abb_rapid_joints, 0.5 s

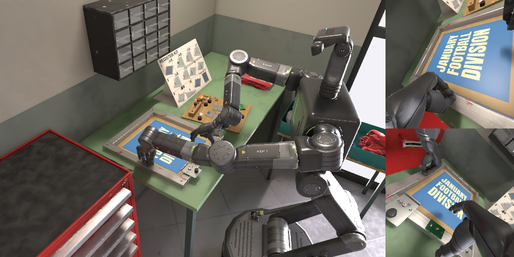R joints 98 16 -112 112 53 -86 119, 438 -30 86, 0 0 -100, 96 -28 0, 96, tips 15 -9 123, 24 102 125, 6 104 125, -10 40 66, -21 39 59. L joints 76 6 -66 27 82 -65 -47, 653 94 40, -7 15 -99, -49 86 16, 0, tips 12 -44 123, 21 -45 123, 5 -49 124, -12 -51 122, -28 -88 110. Torso joints 287. Base. Camera 336 986 975, 12 -78 -61, -98 -19 5
T_ROB_R: MoveAbsJ [97.9,16.5,-111.7,112.0,53.3,-85.6,119.1], vmax, fine, tool0;
T_ROB_R: g_MoveTo 96.0;
T_ROB_R: Set_thumb [15.0,-9.1,123.5];
T_ROB_R: Set_index [23.8,102.5,125.0];
T_ROB_R: Set_middle [6.1,103.8,124.8];
T_ROB_R: Set_ring [-9.7,40.2,65.8];
T_ROB_R: Set_little [-21.1,38.9,59.4];
T_ROB_L: MoveAbsJ [76.3,6.2,-65.7,26.8,82.5,-65.0,-47.3], vmax, fine, tool0;
T_ROB_L: g_MoveTo 0.0;
T_ROB_L: Set_thumb [12.5,-44.2,122.6];
T_ROB_L: Set_index [21.0,-44.6,123.2];
T_ROB_L: Set_middle [5.3,-48.6,123.6];
T_ROB_L: Set_ring [-12.1,-50.7,121.7];
T_ROB_L: Set_little [-27.6,-88.0,109.6];
Set_torso [287.3];
Set_base [0.0,0.0,0.0];

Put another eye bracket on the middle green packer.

T_ROB_R: MoveAbsJ [103.2,42.5,-117.7,121.6,50.9,-70.9,99.6], vmax, fine, tool0;
T_ROB_R: g_MoveTo 51.4;
T_ROB_R: Set_thumb [15.0,15.2,124.8];
T_ROB_R: Set_index [23.7,77.9,125.5];
T_ROB_R: Set_middle [6.0,79.3,125.6];
T_ROB_R: Set_ring [-9.7,40.4,65.4];
T_ROB_R: Set_little [-20.8,38.8,59.5];
T_ROB_L: MoveAbsJ [75.1,5.5,-65.6,24.2,82.7,-64.3,-49.2], vmax, fine, tool0;
T_ROB_L: g_MoveTo 0.6;
T_ROB_L: Set_thumb [21.1,-82.4,98.2];
T_ROB_L: Set_index [18.6,-26.5,112.1];
T_ROB_L: Set_middle [4.9,-38.3,118.3];
T_ROB_L: Set_ring [-12.2,-51.2,121.8];
T_ROB_L: Set_little [-27.5,-87.5,110.1];
